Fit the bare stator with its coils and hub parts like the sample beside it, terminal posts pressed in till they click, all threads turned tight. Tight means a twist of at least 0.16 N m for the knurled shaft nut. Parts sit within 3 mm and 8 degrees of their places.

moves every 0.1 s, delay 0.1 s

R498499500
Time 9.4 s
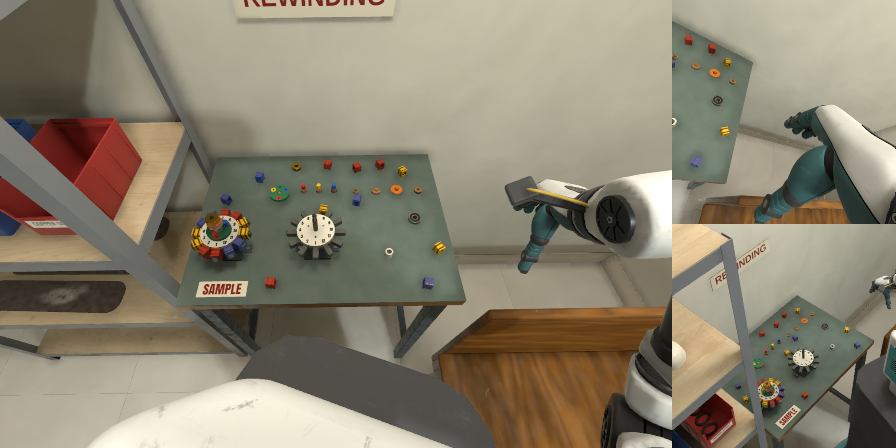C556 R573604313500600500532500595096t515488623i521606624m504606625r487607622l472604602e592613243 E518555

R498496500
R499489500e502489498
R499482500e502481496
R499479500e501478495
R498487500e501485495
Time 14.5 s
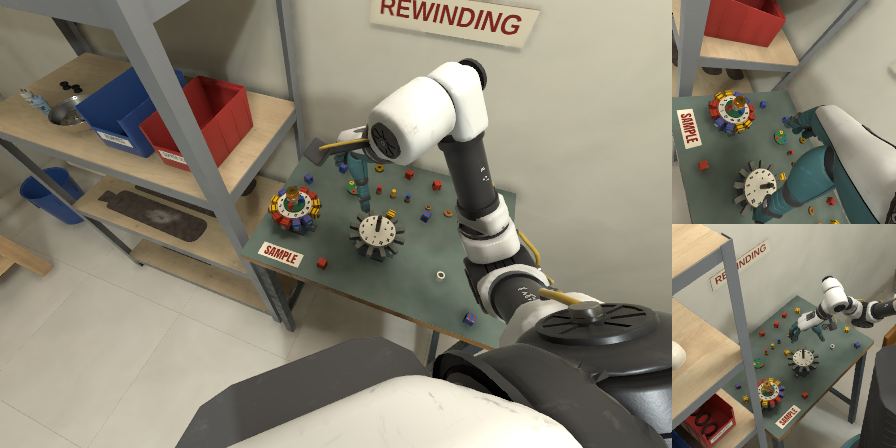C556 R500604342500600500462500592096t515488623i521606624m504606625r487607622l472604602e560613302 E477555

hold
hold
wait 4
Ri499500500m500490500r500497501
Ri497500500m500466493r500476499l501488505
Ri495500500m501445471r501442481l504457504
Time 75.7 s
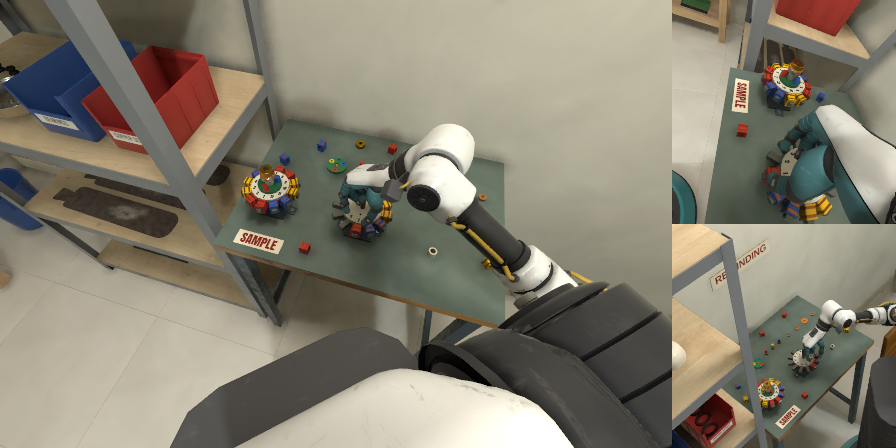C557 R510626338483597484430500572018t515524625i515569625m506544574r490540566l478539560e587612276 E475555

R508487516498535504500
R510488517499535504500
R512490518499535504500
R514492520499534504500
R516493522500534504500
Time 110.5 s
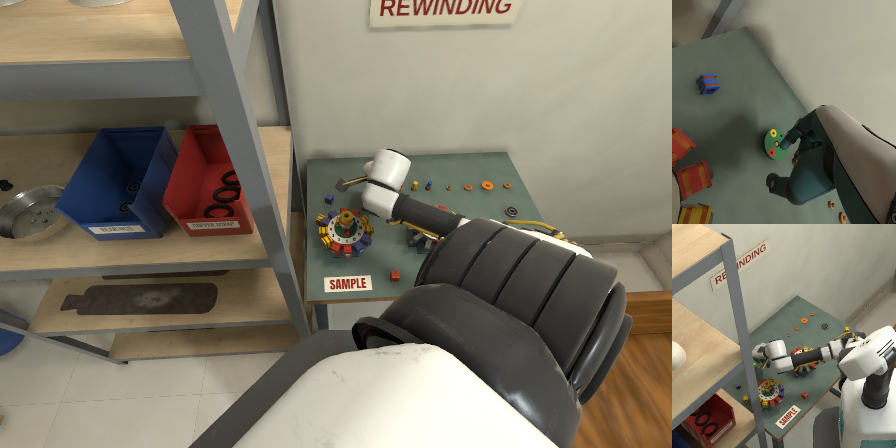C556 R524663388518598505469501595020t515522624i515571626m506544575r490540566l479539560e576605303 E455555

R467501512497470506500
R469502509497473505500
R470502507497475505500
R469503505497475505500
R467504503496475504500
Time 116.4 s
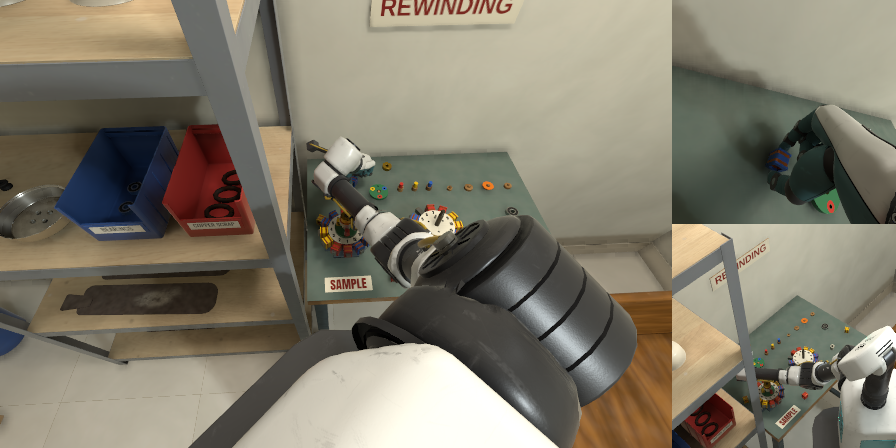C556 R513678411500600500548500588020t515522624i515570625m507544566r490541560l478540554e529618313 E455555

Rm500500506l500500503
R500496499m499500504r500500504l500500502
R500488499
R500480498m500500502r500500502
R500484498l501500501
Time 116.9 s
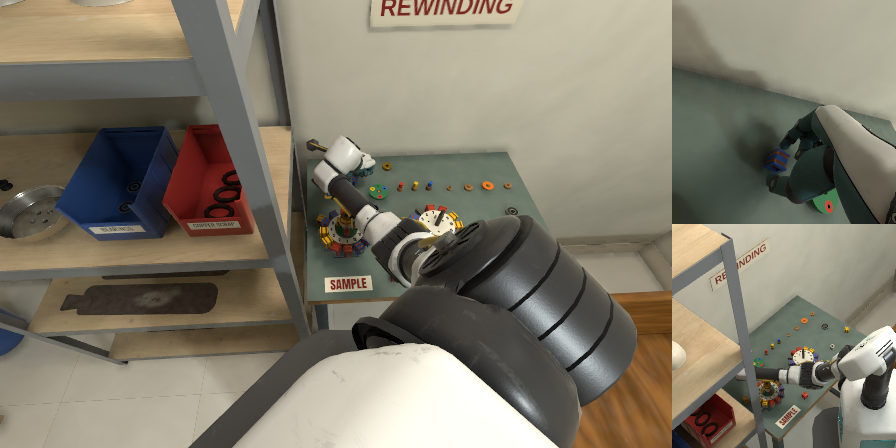C556 R513676411500600500548500588020t515523625i515571626m506543573r490540565l478540558e529618313 E455555

R500492499m500500501
hold
hold
R499495499500493499500t500501500i500498500
R499493499500485498500
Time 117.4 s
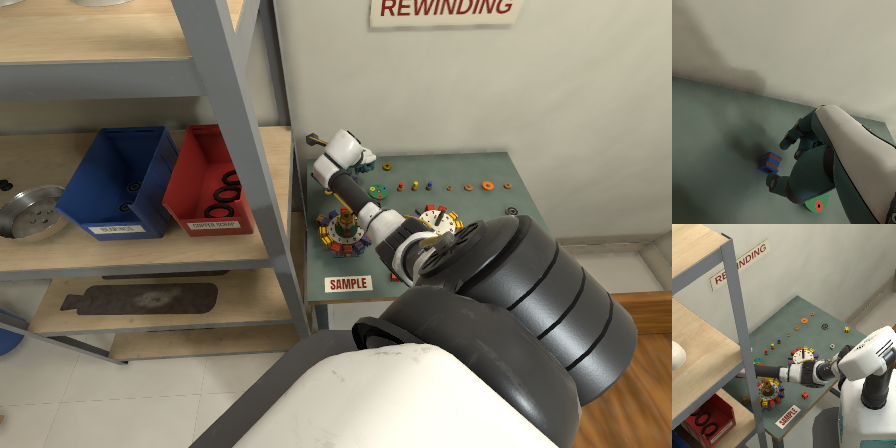C556 R513673411500600500547500588020t515523625i515571626m506543574r490541566l479540559e532618313 E455555

R499493498499477498500
R499494498499472497500
R499494498500469497500
R499495498500469497500
R499496498500469497500
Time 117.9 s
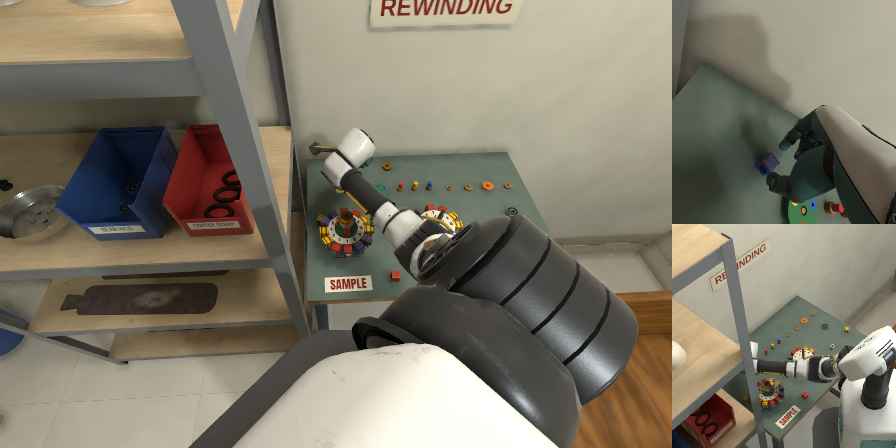C556 R512670410505600500502500600018t515524625i515570626m506543574r490541566l479540559e543617312 E455555

R499496498501468497500
R499496498501468497500
R499497498502468497500
R499498498502469497500
R499498497502470497500
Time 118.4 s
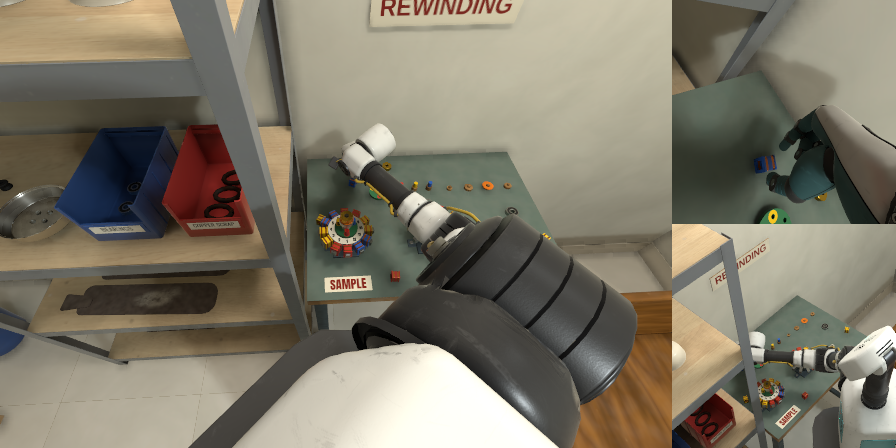C556 R512669410510599507447500585018t515524625i515570626m506543574r490541566l479540559e553613314 E455555

R499497498502472498500
R500497498502473498500
R499498498502478498500
R499498498502484499500
R500498498501491500500
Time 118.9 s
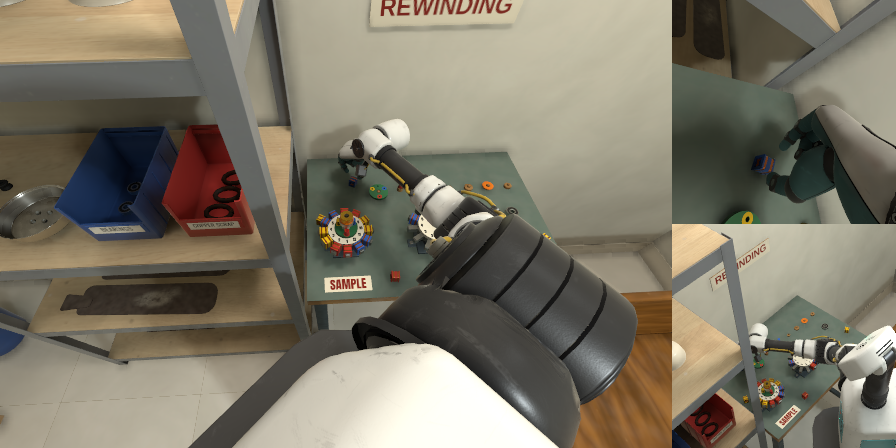C556 R512669410509599515415500552018t515524625i515570626m506543574r490541566l479540559e555608317 E455555

hold
hold
hold
R499507499500499500500
R499516500500498499500t500502499i500497499
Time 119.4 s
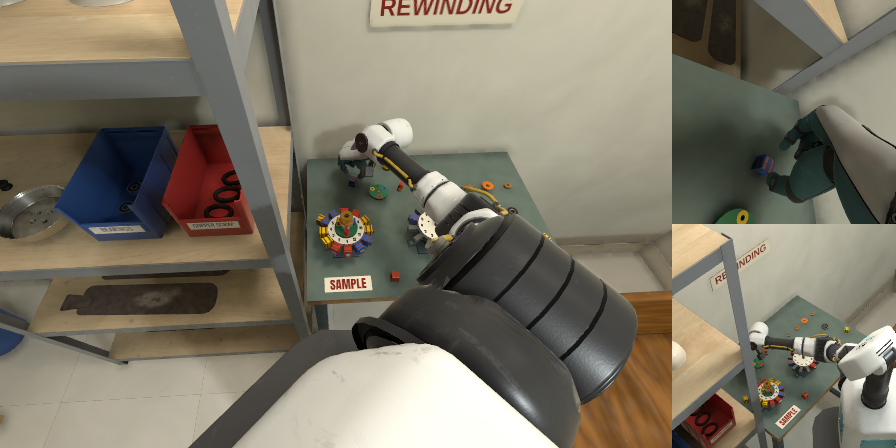C556 R512669410508598516412499548018t515524625i515570626m506543574r490541566l479540559e555608318 E455555

R499518500500498499500t500502500i500498500
R500515500t500505500i500494500
R500510499
R500505498t500505500i500494500
R499501498t499505500i500494500
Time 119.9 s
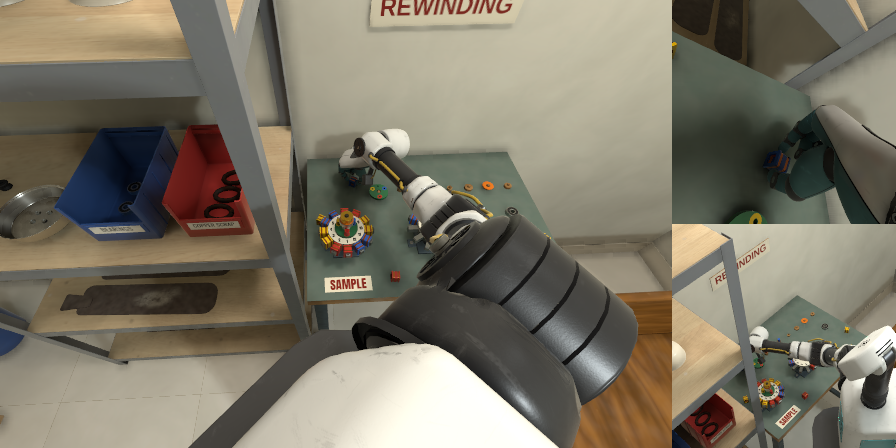C556 R512678410508598515411500546011t515528625i515565626m506543574r490541566l479540559e550609318 E455555

Ri500494500
Rt500504499i500495498
R500498499t502510497i502489496m500500498r500500497l500500498
R500496499t502517494i503484493m500500497
R501491499500501500500t502518494i503483494r500500497l500500497
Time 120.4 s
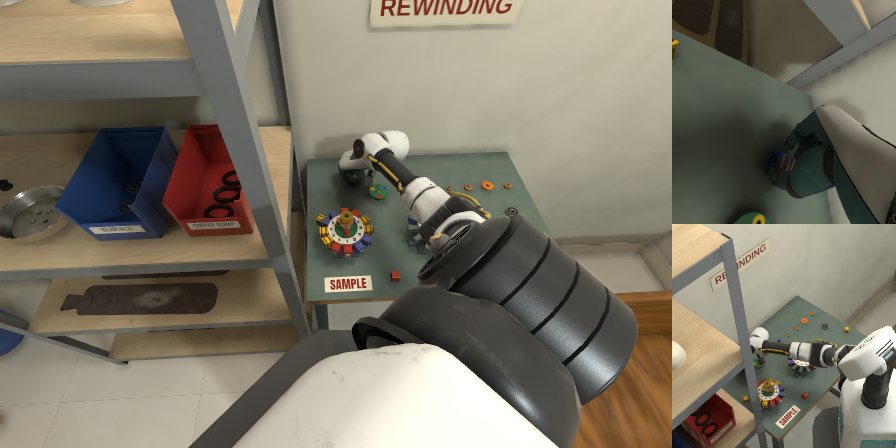C556 R512678410508598516411500546008t515530625i515561625m506544573r490541565l479540558e549610318 E455555

R509483499500508500500t502519494i503483494m500500497r500500497
R517477498500516500500t502518494m500500497r500500497l501501498
R521478496500521500500m500500497r500500497l501501498
R521483494500523500500m500500497r500500497l500501498
R520488493500524501500
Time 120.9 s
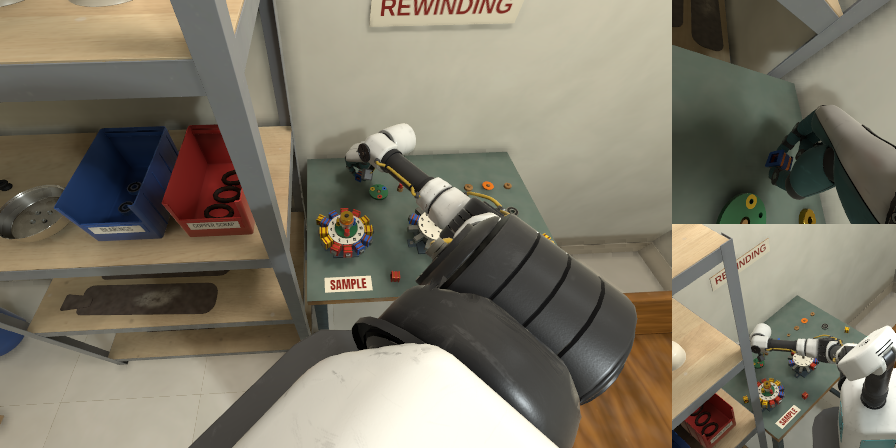C556 R518671410511598513422501562007t515531624i516561625m506544569r490540561l479540555e559608315 E455555

R520490493500525500500t502517495m500500497r500501497l500500498
R519491492500526500500
R520492490500528500500m500500497r500501498l500501498
R521493488500530500500
R521493486500532500500m500501498r499501499
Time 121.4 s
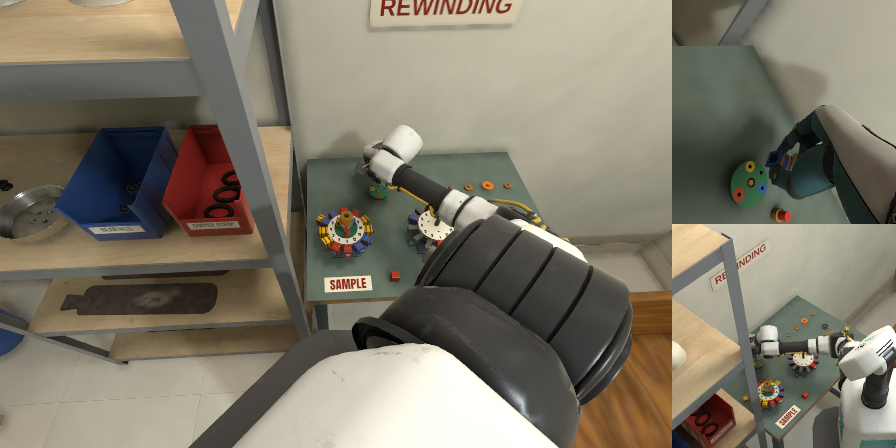C556 R530666405516598506463500593007t515531624i516561625m506544565r490541557l478541552e570605309 E455555

R521494484500533500500
R520495482500534500500
R519495480500535500500
R517496478499535500500
R515497476499534500500
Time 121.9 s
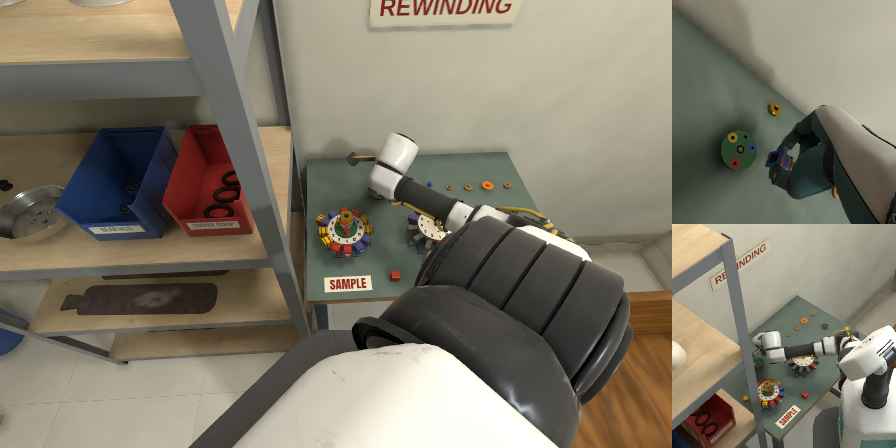C556 R542663396517599497524499597007t515531624i516561625m506545563r490542557l478542552e573606306 E455555

R514497474499534500500
R513498472499535500500
R511498471499534500500
R506499474499528500500
R503499479499521500500
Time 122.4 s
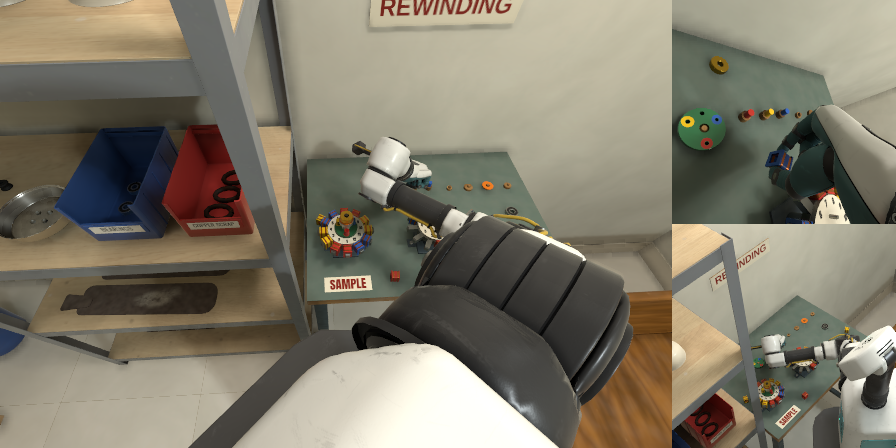C556 R549662382511599488575500566007t515531624i516561625m506545563r490542557l478542552e571609304 E455555

R501499487499512500500
hold
hold
hold
hold
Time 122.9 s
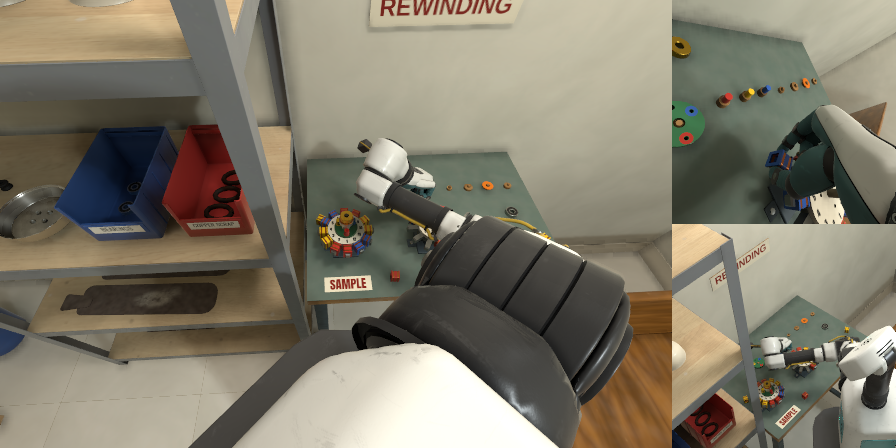C556 R549663377509599486584500554007t515531624i516561625m506545563r490542557l478542552e570609304 E455555

Rt503517495m500500499r500501499l500500499
hold
R498499500
hold
hold
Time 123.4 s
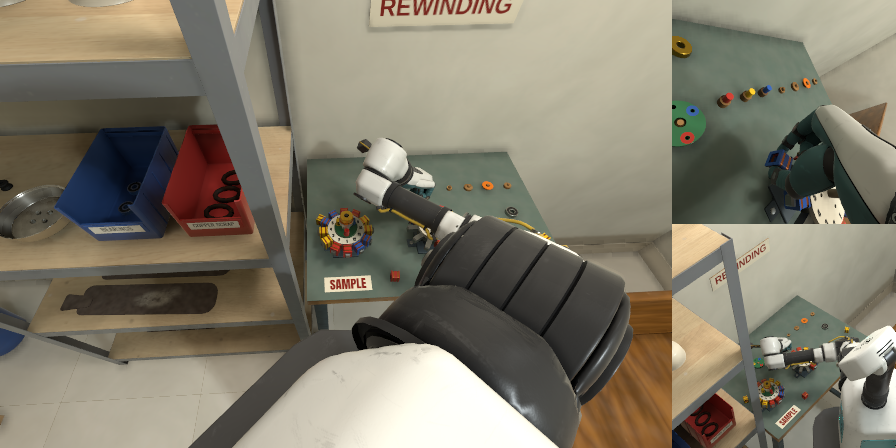C556 R549663378509599485584500554007t516531624i516561625m506545563r490543556l478542551e570610304 E455555

hold
R502499496499500499500
R505498492498501499500
R506498491498501499500
R505498492t502513496i501487496
R504499492t500505499i500495499
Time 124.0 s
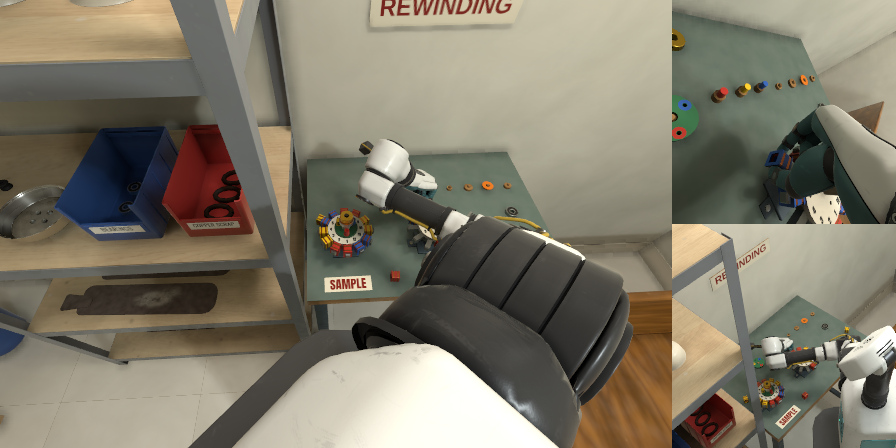C556 R551663375510598483584501554007t516531624i516561625m506545563r490543556l478542551e573607303 E455555

R503498492t500499500i500501500
R502498494t500496500i501503500
R501498497t500495500i500504500
R500499500t500494500i500506499m500499505r500498504l501498504
R498499502t499496500m500499506r500499504l500499503
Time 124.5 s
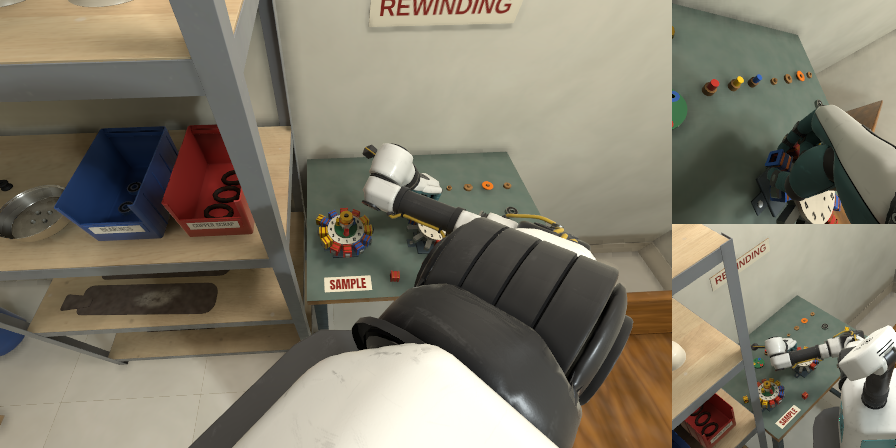C556 R553663372510598483584500554013t516527624i516566626m506545563r490543556l478542551e576604303 E455555

R495499506t499498500i499503500m500500506r500498507l501498506
R494498508501499500500t499506500i499497500m500500508r500499507l501499506
R493498508502499500500i500491500
R494499507i500495500
R495499505501500501500t500505500i500495500r500500501
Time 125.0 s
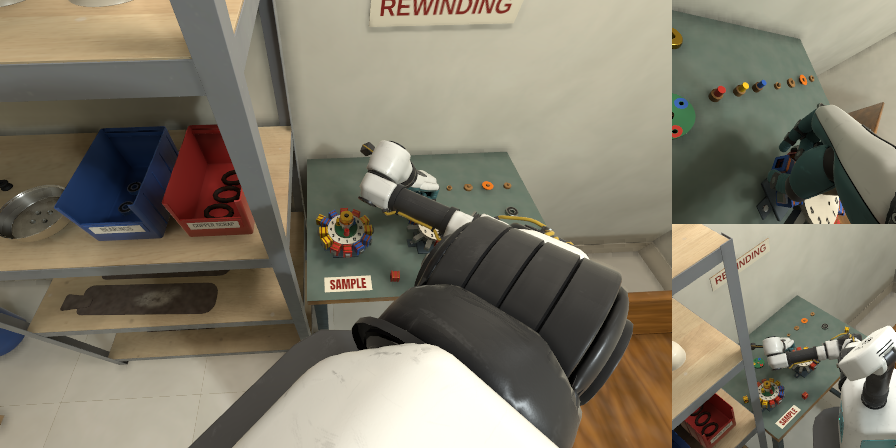C556 R551663376510598485584500554010t515529624i515564625m506543574r490540565l479539559e572608303 E455555

Rt500503499i500498499
Rt501508498i501492498m500500498r500500498l500500499
R500498499t500502499i500497499m499500500r500500501l500500501
R501498497t501507498i501493498m500500498r500500499l500500499
R501498496t501511497i502490497m500500497r500500497l501500497
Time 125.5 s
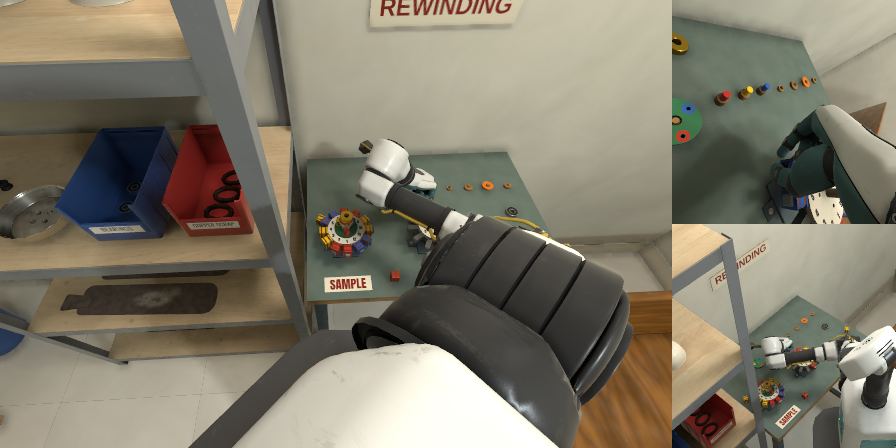C556 R550663377509598485584500554000t516536623i516558624m506544573r490540565l479539559e572608304 E455555

R503499494t500499501i500502501m500500501r500500501l501500500
R504499492t500502500i500499500m500500499r500500499l500500499
R505498490t499492502i498507502m500500502r500500502l500500502
R505499490t499493502m500500502r500500501
R504499493m500500502
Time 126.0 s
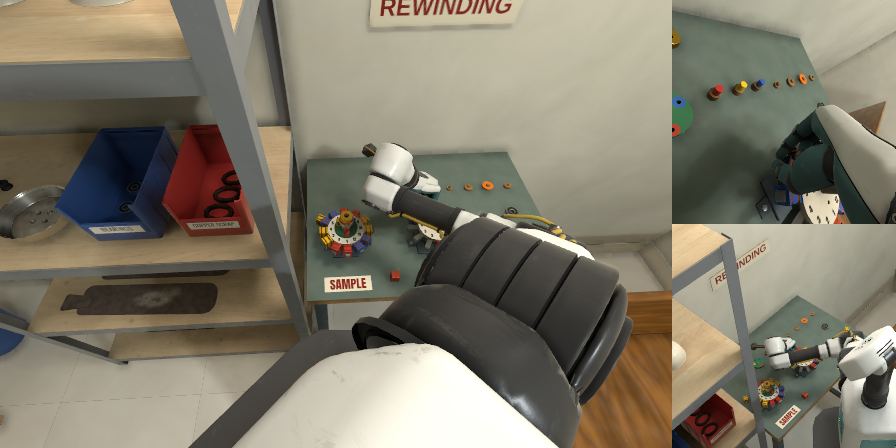C556 R552663373509599485584500554000t516537623i516557624m506544573r490540565l479539558e578603303 E455555

Rt498496501i499503501
hold
Ri500503501
R499498499t498500500
R496497504
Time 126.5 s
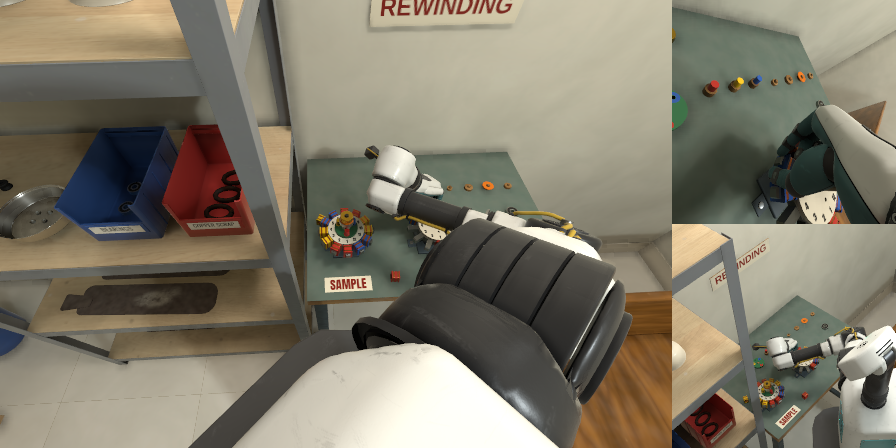C556 R553663372509599485584500554007t515530625i516561626m506544574r490540566l479539559e579602303 E455555

R491496511500498499500t499496499i499507500
R484497519501486500500t500491499i499511499
R479498524502474500500t501492500i499508500
R477498523503468500500t501495500i500504500
R476499520503467501500
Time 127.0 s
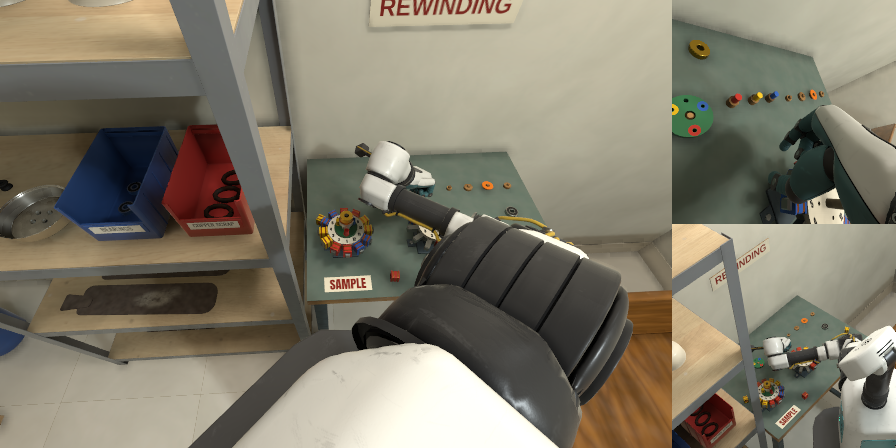C556 R547662381513599489568499573019t514523624i515571626m506544574r490540566l479539559e573608303 E455555

R476499516502467502500
R476499514502466502500
R477499512502466502500
R477499511502466502500
R477499509502466502500
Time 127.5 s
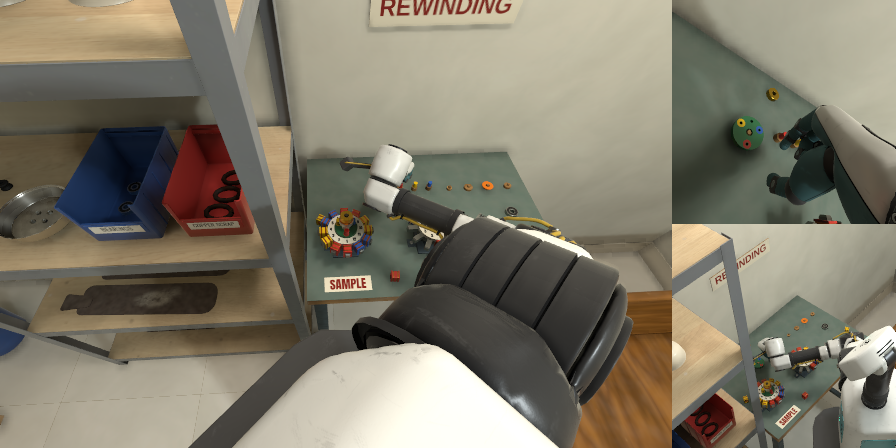C556 R535662389513599500514498599020t515523624i515571626m506544574r490540566l479539559e577604303 E455555

R477499507502466502500
R477499505501466503500
R477499503500467503500
R479499501500469502500
R480499500500470502500
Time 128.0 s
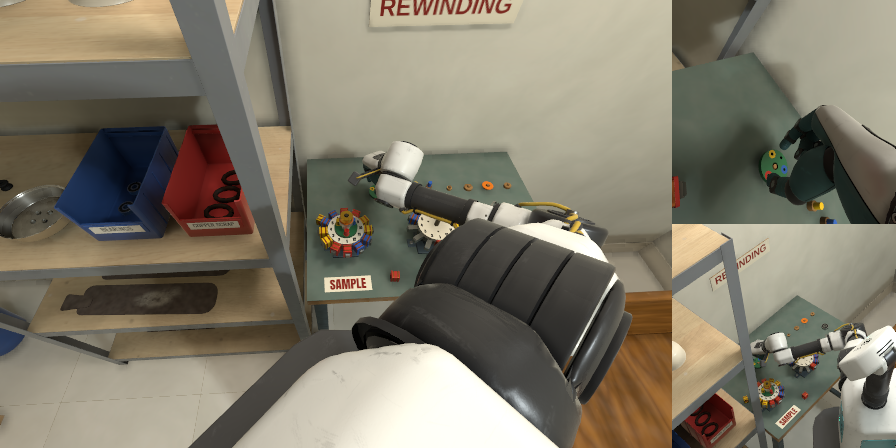C556 R524663393508599508460496592020t515523624i515571626m506544574r490540566l479539559e580599305 E455555

R482499500500473503500
R483499499500475502500
R484499497500476502500
R485499496500477501500
R485500495499478501500
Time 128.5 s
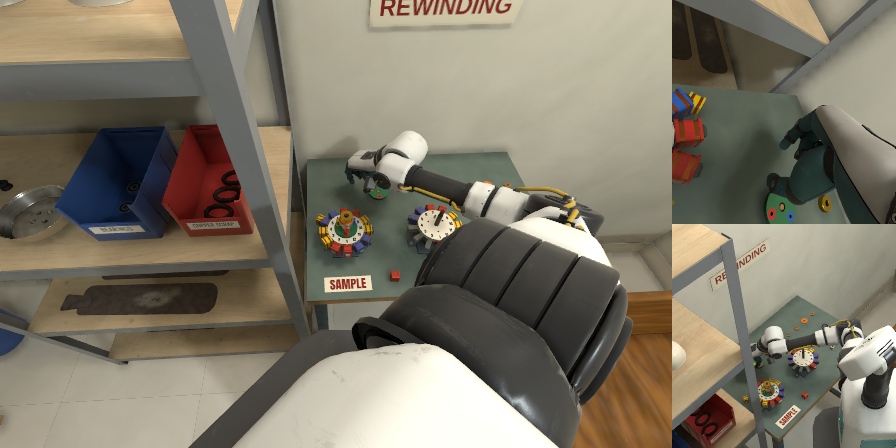C556 R514663393499600509419494559020t515523624i515571626m506544574r490540566l479539559e578596311 E455555

R484500494499477501500
R483500493499474501500
R482500492499472501500
R479501489498469502500
R478501487498467502500
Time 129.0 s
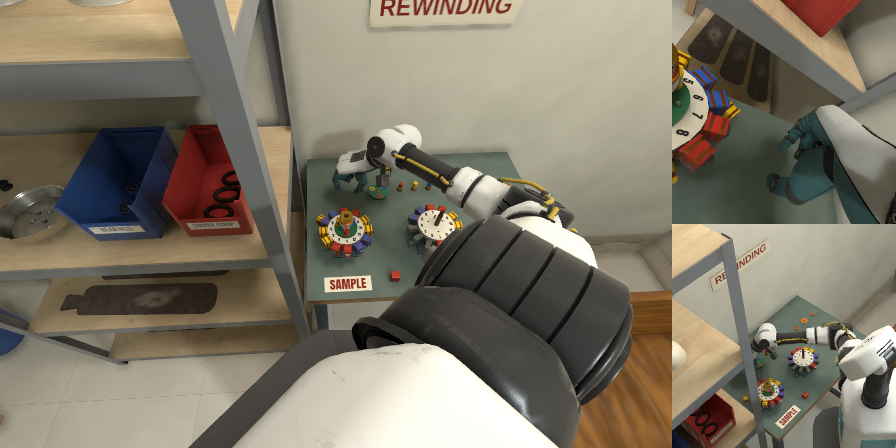C556 R505664390494600506402493517020t515523624i515571626m506544574r490540566l479539559e567601317 E455555

R477501484499466501500
R478502482499467500500
R478504479498466500500
R479505478498468500500
R482506479498473500500
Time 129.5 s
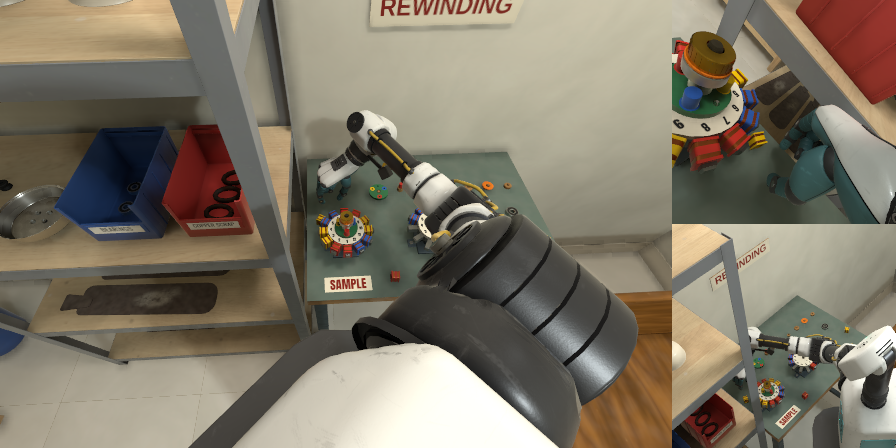C556 R493667380490599497410490458020t515523624i515571626m506544574r490540566l479539559e544608322 E455555

R488506483498480499500
R494504490499489499500
hold
hold
R501498498500500500500
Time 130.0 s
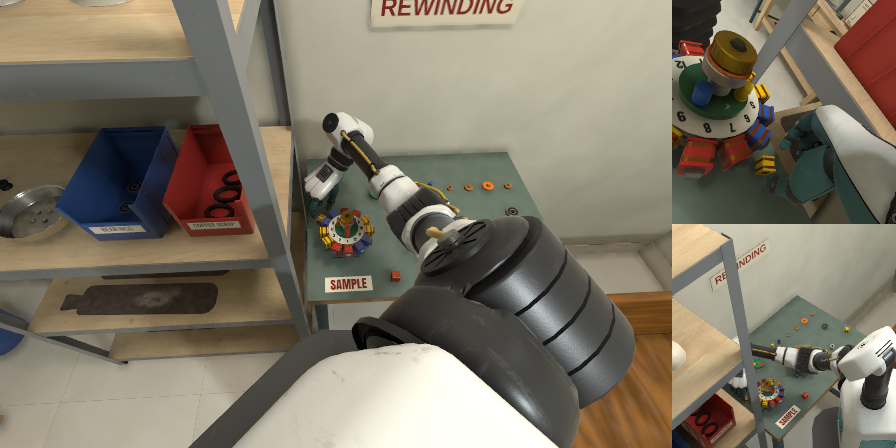C556 R489669375492599493423489437020t515523624i515571626m506544574r490540566l479539559e536609323 E455555

R500499498
R498506497
R497514496t501501500i500498500
R497516496t500505499i500494499m500500499r500500499
R499514498t500505500m499500500r500500501
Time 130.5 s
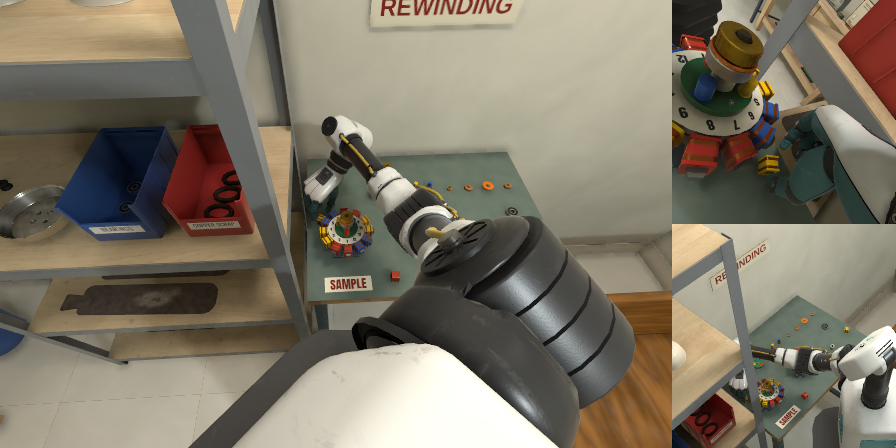C556 R488674374492599493423489437019t515523624i515570626m506544574r490540566l479539559e533610322 E455555

R500509499i500495500m500500501
R500506498t500502500i500497500m500500501r500500501
Rt500503500i500497500
Rt500504500i500496500
Ri500496500
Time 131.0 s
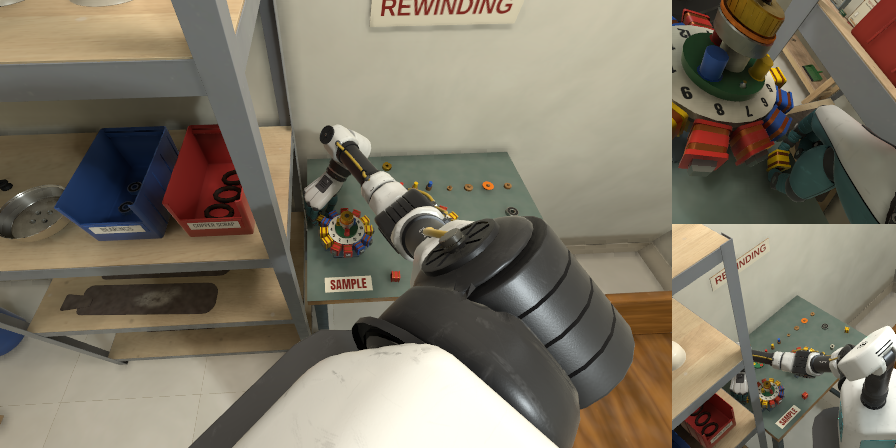C556 R488678374492599493423489437010t515528624i516564625m506543575r490540566l479539559e530610322 E455555

Rt500504500i500496500
R500495499t500504500i500495500
R502491501501501500500t500504500
R515481512501506500500t500501499i500498499
R530474524500512500500t500506498i501493497m500500498r500500498l500500499
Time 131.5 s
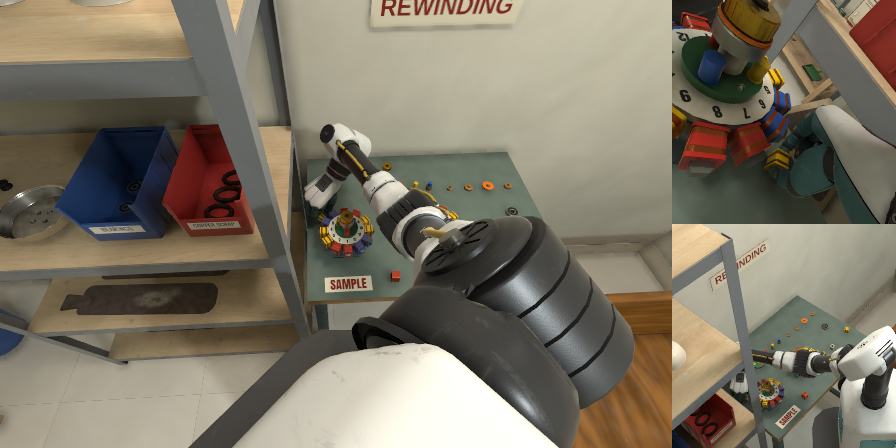C556 R489676375492599494422490438004t515532625i515560626m506544575r490540566l479539559e534609323 E455555

R543476529500517500500t501512496i502488495m500500497r500500497l500500497
R550484527500520500500t501514496i502488496l501500497
R554491522500521500500m500500497r500500497
R556494517500521500500m500500497r500500497l501501498
R557497510500522500500m500500497l501501498
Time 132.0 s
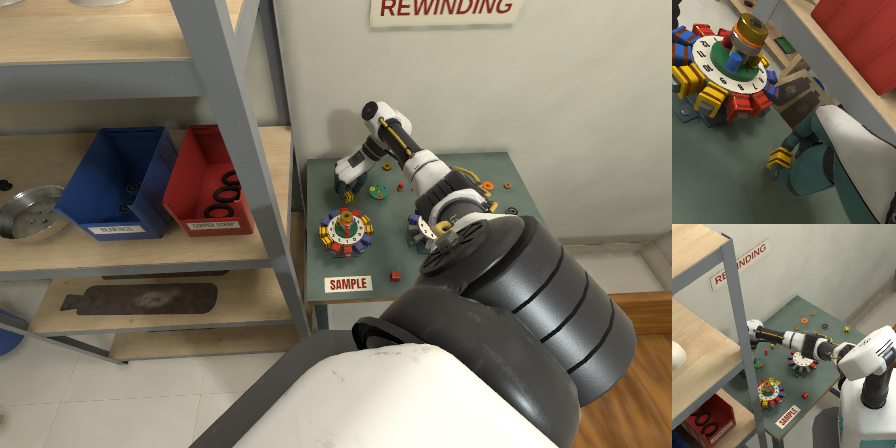C556 R513668389490599496406490467000t515535623i516556624m506544571r490540563l479539556e554599326 E455555

R558501504500521500500m500500497r500500497l500500498
R559506498501520500500m500500497r500500497l500500498
R556510493501519500500
R543512490500515500500m500500497r500501497l500501498
R528514490500510500500
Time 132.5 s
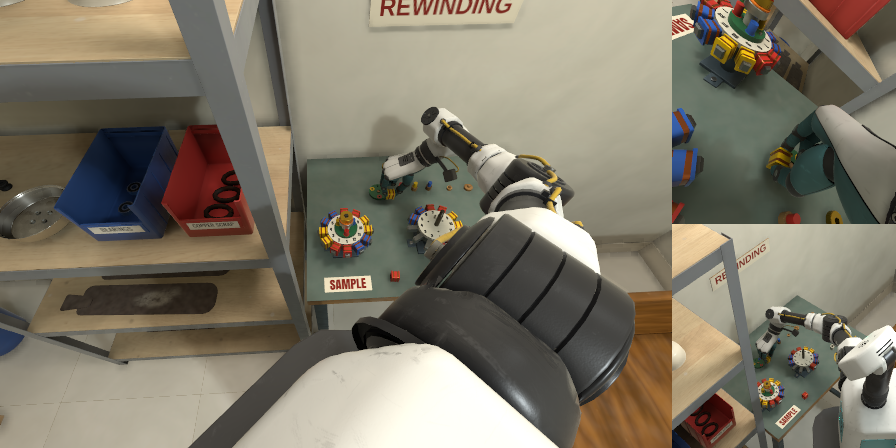C556 R541671390490599500401490500000t515535623i516556624m506544567r490540559l479540553e572591321 E455555

R513514494500505500500
R503512497t502511496m500500497r500501499l500501499
R498505499
R498501498t501508498i501493498m500500499
Rt500502499i500497499m500500501
